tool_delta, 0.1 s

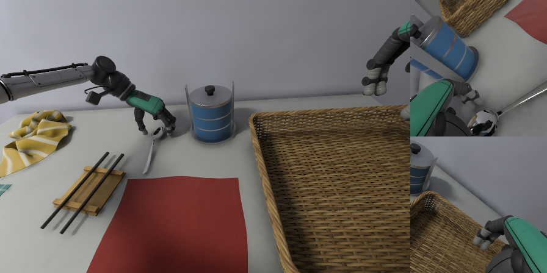R 256 148 234, 0 100 0, 4 0 100, 51, tips 15 14 124, 24 80 125, 6 80 126, -10 40 66, -22 39 60. L -186 347 456, -1 100 0, -100 -1 5, 65, tips 15 -7 124, 24 -87 126, 6 -87 125, -10 -41 66, -22 -39 59. Base. Head 20 26. Camera 368, -6 64 76, 100 9 0

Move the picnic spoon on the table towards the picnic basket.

R500500500500500500501t500500500r500500499l500500500 L500499506500500501501t500500500i500500500m500500500r500500500l500500500 B500500500 E500501
